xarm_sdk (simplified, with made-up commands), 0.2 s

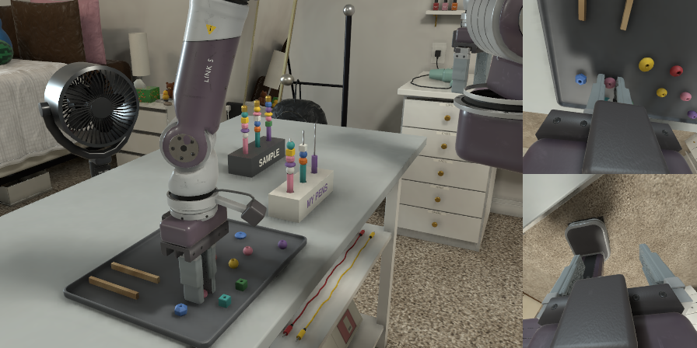R 313 -269 997, 0 0 -100, 0 -100 0, 94. L 347 467 799, -1 0 -100, 31 -95 0, 19. Base. Camera -163 826 1206, 68 -65 -35, -69 -72 -1
right.set_servo_cartesian([313.5, -269.3, 997.2, 180.0, 0.1, 0.0])
right.set_gripper_position(850)
left.set_servo_cartesian([346.9, 467.3, 798.8, -180.0, 0.4, 17.8])
left.set_gripper_position(173)
base.move(0.0, 0.0, 0.0)

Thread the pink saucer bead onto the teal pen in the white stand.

right.set_servo_cartesian([313.3, -269.3, 997.3, 180.1, 0.1, 0.0])
left.set_servo_cartesian([347.9, 463.9, 814.9, -180.0, 0.3, 17.8])
left.set_gripper_position(153)
base.move(0.0, -0.2, 0.0)
